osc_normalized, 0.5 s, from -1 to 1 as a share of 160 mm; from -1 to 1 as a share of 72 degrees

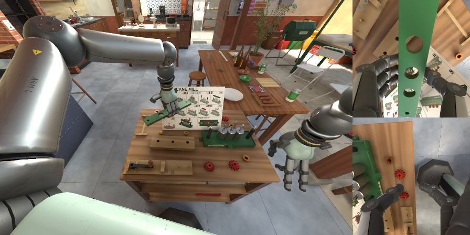R 417 -319 232, 1 1 -100, -97 -23 -1, 28, tips 0 -24 145, 23 102 129, 0 23 147, -23 100 132. L 597 162 232, 0 -1 -100, 66 75 -1, 41, tips 0 30 144, 23 -28 146, 0 -29 146, -23 -29 146. Base. Camera 136 16 679, 68 15 -72, 22 -98 0

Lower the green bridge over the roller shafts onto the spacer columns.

[-0.001, 0.004, 0.002, 0.000, 0.000, 0.000, 0.54, 0.000, 0.000, 0.000, 0.000, 0.000, 0.000, 0.000, 0.000, 0.000, 0.000, 0.000, 0.000, 0.008, -0.018, 0.004, 0.000, 0.003, -0.011, 0.58, 0.000, 0.000, 0.000, 0.000, 0.000, 0.000, 0.000, 0.000, 0.000, 0.000, 0.000, 0.000, 0.000, 0.000, 0.000]
